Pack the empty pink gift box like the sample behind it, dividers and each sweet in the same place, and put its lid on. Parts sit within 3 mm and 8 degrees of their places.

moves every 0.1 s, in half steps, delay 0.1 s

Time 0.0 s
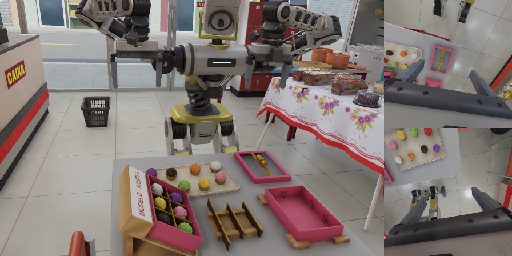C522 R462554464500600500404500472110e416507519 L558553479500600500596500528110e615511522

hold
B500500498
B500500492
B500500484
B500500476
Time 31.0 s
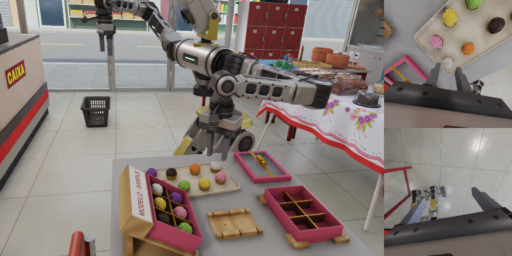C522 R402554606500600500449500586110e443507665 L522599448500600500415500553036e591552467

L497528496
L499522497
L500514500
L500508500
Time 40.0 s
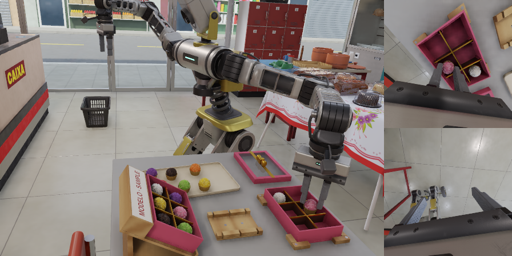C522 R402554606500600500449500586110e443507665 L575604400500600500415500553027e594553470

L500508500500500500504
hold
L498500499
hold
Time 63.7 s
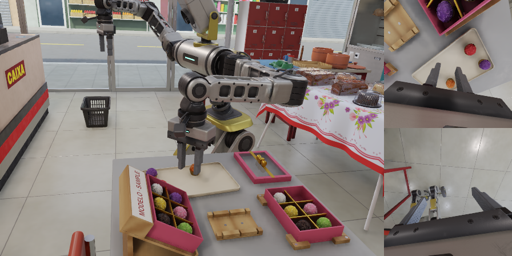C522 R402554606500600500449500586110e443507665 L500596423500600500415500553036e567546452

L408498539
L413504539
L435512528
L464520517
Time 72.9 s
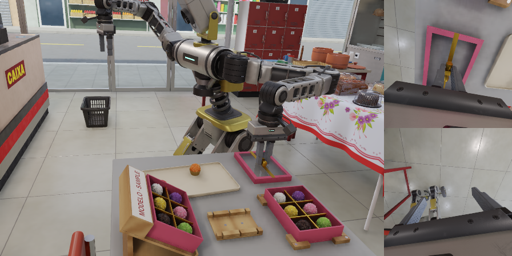C522 R402554606500600500449500586110e443507665 L559605456500600500402500478015e613550503

L505434471
L510452439e487496457
L514474415e480500444
L519492399e479498443
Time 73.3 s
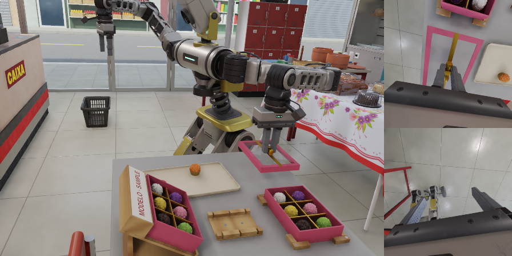C522 R402554606500600500449500586110e443507665 L561592444500600500402500478015e611548495

L521500393
L520502392
L520500392
L520500392497498501500e457500436
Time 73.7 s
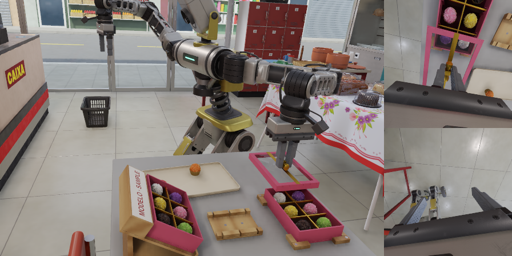C522 R402554606500600500449500586110e443507665 L565592420500600501402500478015e603545481

L519500394e452504438
L519504399
L514514424
L510522456
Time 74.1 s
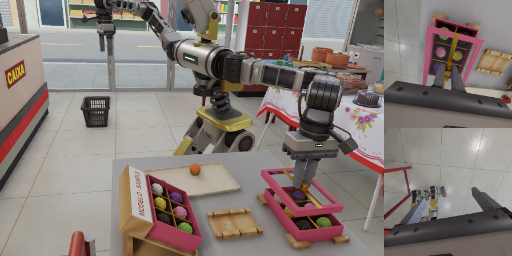C522 R402554606500600500449500586110e443507665 L568593400499600501403499477015e592546467

L506516481
hold
L501500498
hold
hold
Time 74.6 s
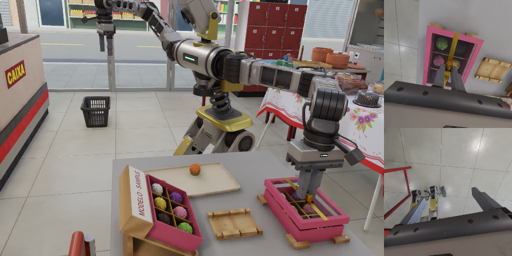C522 R402554606500600500449500586110e443507665 L569595397499600500403499477015e591546466

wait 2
L499502502
L499504502
L499508502
L500510500
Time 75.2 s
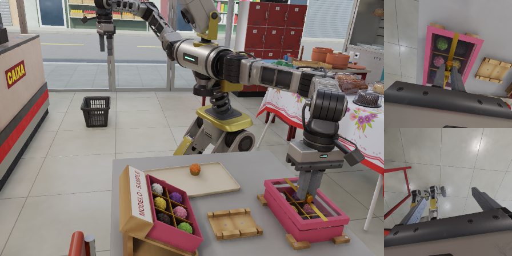C522 R402554606500600500449500586110e443507665 L569596397499600500403499477015e591546466

L500510500
L500510500
L500512500
L500512500
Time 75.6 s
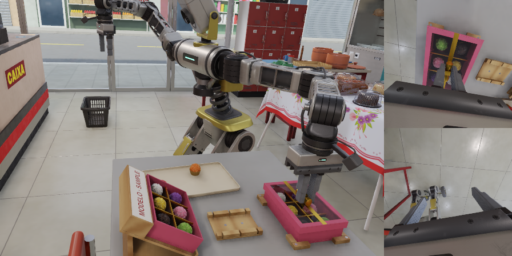C522 R402554606500600500449500586110e443507665 L569598397500600500403499477015e591546466

L500510500
L500510500
L502510501
L502506501
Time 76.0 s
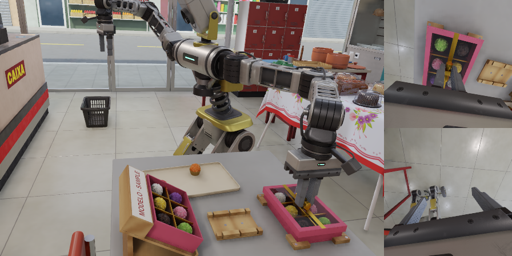C522 R402554606500600500449500586110e443507665 L569600397500600500403499477015e591546466

hold
hold
L500500500
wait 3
L500500500500500500517
hold
hold
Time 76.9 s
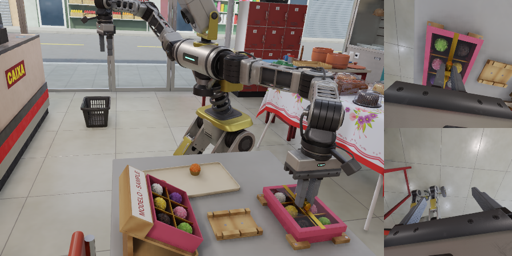C522 R402554606500600500449500586110e443507665 L569600397500600500403500477028e591546466

hold
L500492500
L500470500
L501450503
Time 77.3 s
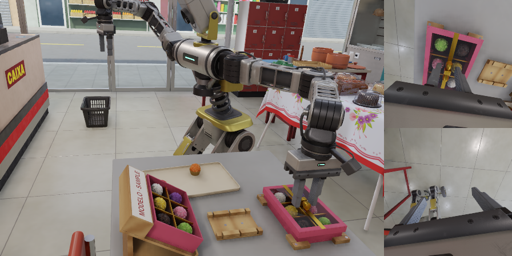C522 R402554606500600500449500586110e443507665 L569599397500600500403500477032e591545466

L499442506
L498442512
L494444524
L493452530
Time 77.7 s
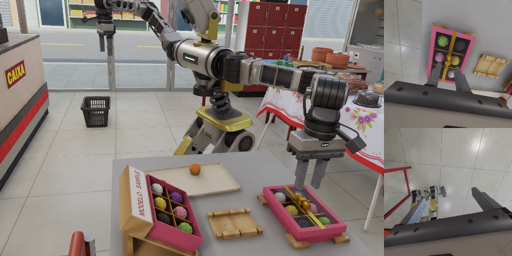C522 R402554606500600500449500586110e443507665 L569586400500600500403499477032e592544467

L493468526
L495482518
L497492510
hold
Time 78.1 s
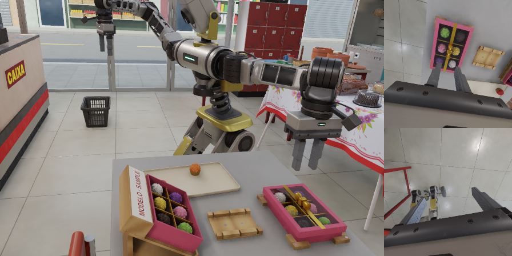C522 R402554606500600500449500586110e443507665 L567580404500600499403500477032e594544469

hold
hold
hold
hold
